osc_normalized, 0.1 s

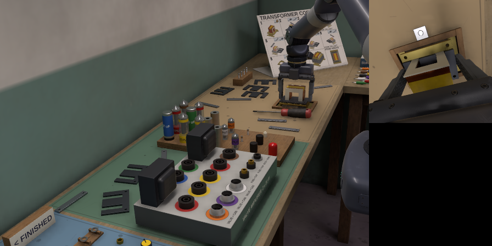R 414 -497 836, 1 0 -100, -100 1 -1, 95. Base. Camera 91 951 1329, 45 -82 -37, -89 -46 -7

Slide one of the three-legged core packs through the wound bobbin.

[0.001, 0.001, -0.004, 0.000, 0.000, 0.000, -1.00, 0.000, 0.000, 0.000]
